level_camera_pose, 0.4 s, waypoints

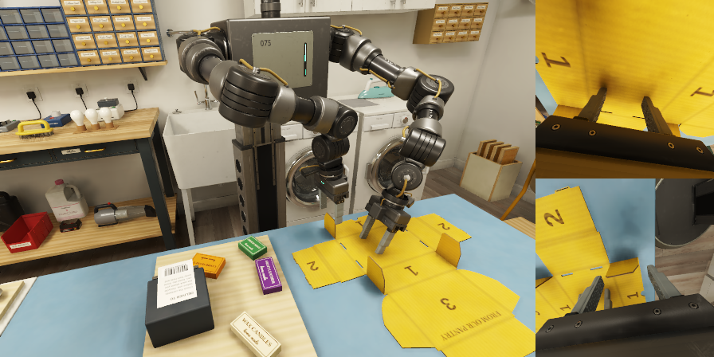R 163 466 681, 6 100 2, -33 0 95, 75. L 268 526 613, -36 92 -14, 32 -2 -95, 60. Base. Camera 1304, -2 45 89, 100 5 0
R541616420506600502467500595075 L567632403464592486532498405060 B500500500

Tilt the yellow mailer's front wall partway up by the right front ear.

R543624416507600503467500595075 L567634403465593485532496405060
